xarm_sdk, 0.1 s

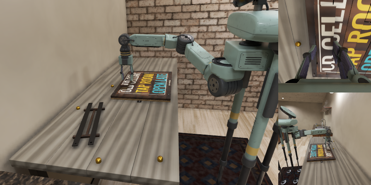R 759 -274 69, 0 1 -100, -100 -5 0, 48. Base. Camera 451 808 479, 19 -89 -42, -98 -19 -4
arm.set_servo_cartesian([758.9, -273.7, 68.6, 179.8, 0.5, -87.2])
arm.set_gripper_position(341)
base.move(0.0, 0.0, 0.0)

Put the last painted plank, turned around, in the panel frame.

arm.set_servo_cartesian([764.5, -279.1, 60.0, 179.7, 0.0, -89.8])
arm.set_gripper_position(270)
base.move(0.2, -0.2, 0.0)
